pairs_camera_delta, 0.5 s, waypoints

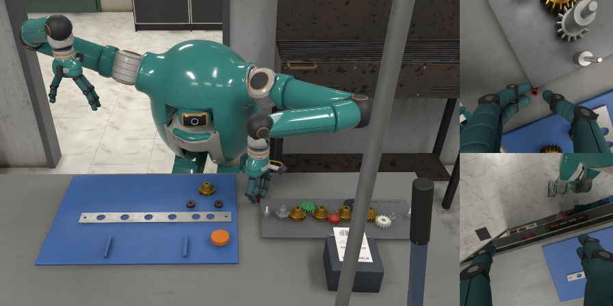R -481 -159 1463, 0 83 56, 97 14 -21, 126, tips 0 -75 146, 12 74 147, -12 74 147. L 78 123 1378, 0 82 57, -49 50 -72, 18, tips 0 18 146, 12 -17 146, -12 -17 147. Base. Camera 902, 0 -83 -56

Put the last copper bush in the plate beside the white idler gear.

R: position x=+0 y=+0 z=+0 rotation rx=+0.1 ry=+0.1 rz=-0.1 index index_x=+0 index_y=+0 index_z=+0 middle middle_x=+0 middle_y=+0 middle_z=+0 | L: position x=+0 y=+5 z=+3 rotation rx=+0.0 ry=-0.4 rz=-0.3 grip=-9 thumb thumb_x=+0 thumb_y=-5 thumb_z=+0 index index_x=+0 index_y=+4 index_z=+0 middle middle_x=+0 middle_y=+6 middle_z=+0 | base forward=+0 left=+0 turn_left=+0.0
